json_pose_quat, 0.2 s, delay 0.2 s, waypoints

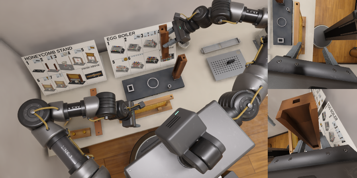R 502 -303 387, 33 66 -68, 89 -45 0, 44. L 295 22 283, -18 -32 -93, -87 50 0, 74. Base. Camera 117 111 1284, 29 -15 -95, -59 -81 -5
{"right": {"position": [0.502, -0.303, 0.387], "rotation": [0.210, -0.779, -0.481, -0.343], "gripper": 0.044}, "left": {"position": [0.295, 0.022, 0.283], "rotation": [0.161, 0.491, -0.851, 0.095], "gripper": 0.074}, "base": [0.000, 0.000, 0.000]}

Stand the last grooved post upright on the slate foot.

{"right": {"position": [0.513, -0.238, 0.384], "rotation": [0.251, -0.739, -0.505, -0.369], "gripper": 0.034}, "left": {"position": [0.296, 0.023, 0.284], "rotation": [0.162, 0.494, -0.849, 0.097]}, "base": [0.000, 0.000, 0.001]}
